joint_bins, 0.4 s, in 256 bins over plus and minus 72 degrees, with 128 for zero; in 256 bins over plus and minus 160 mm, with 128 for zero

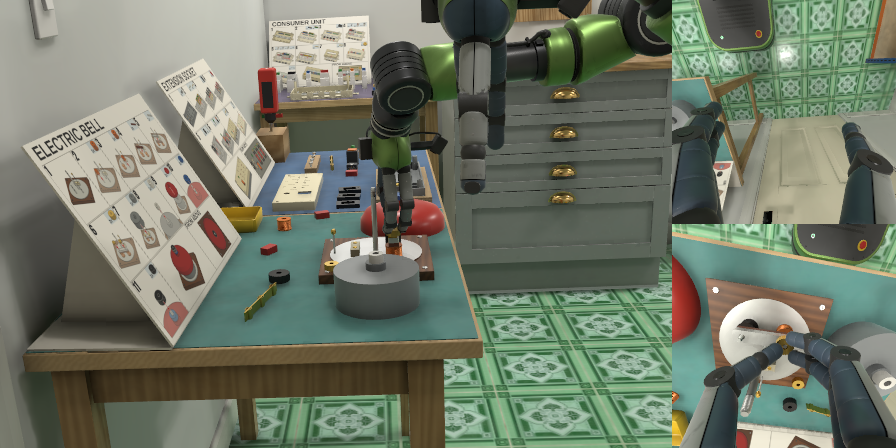R joints -8 0 86 -40 -84 -92, 472 -236 894, 0 0 -100, -24 97 0, 4, tips 0 -10 142, 12 11 146, -12 11 145. L joints 0 -4 128 -43 -110 -120, 410 290 1115, 0 0 -100, 17 98 0, 126, tips 0 75 145, 12 -74 147, -12 -74 147. Torso joints 809. Base. Camera 489 917 1255, 6 -95 -30, -100 -4 -6

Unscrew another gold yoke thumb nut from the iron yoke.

128 128 128 128 128 128 34 128 104 138 128 150 135 128 148 135 128 128 128 128 128 128 255 128 128 128 128 128 128 128 128 128 128 128 128 128
